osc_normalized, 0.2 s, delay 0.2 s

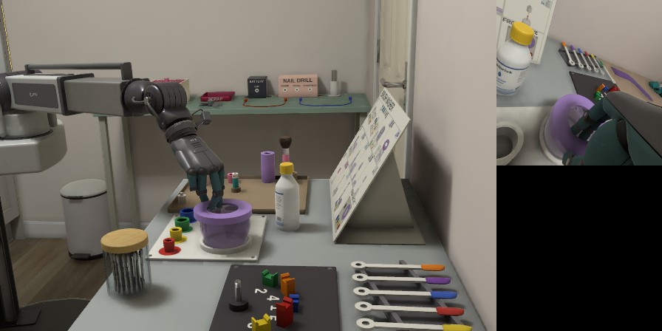R 555 -650 88, 2 1 -100, 51 -86 1, 22, tips 16 28 122, 24 64 123, 6 64 122, -7 29 63, -17 31 56. Base. Camera 495 -1719 466, 13 95 -28, 99 -14 -4

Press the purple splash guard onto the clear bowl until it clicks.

[0.001, 0.002, -0.009, 0.000, 0.000, 0.000, 0.86, 0.000, 0.000, 0.000, 0.000, 0.000, 0.000, 0.000, 0.000, 0.000, 0.000, 0.000, 0.000, 0.000, 0.000, 0.000, 0.000, 0.000, 0.000]
